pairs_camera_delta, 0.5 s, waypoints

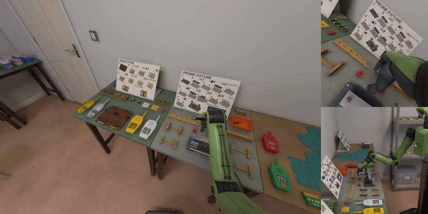R 257 117 730, 0 73 68, 31 -65 69, 32, tips 15 14 124, 15 78 125, 6 44 74, -10 41 66. Base. Camera 699, 0 -73 -69

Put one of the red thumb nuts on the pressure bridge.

position x=-17 y=+19 z=+75 rotation rx=+0.6 ry=-3.8 rz=-3.6 grip=-9 thumb thumb_x=+1 thumb_y=+9 thumb_z=-1 index index_x=+1 index_y=-10 index_z=-1 middle middle_x=+0 middle_y=-1 middle_z=-1 ring ring_x=+0 ring_y=+0 ring_z=-1 | base forward=+0 left=+0 turn_left=+0.0
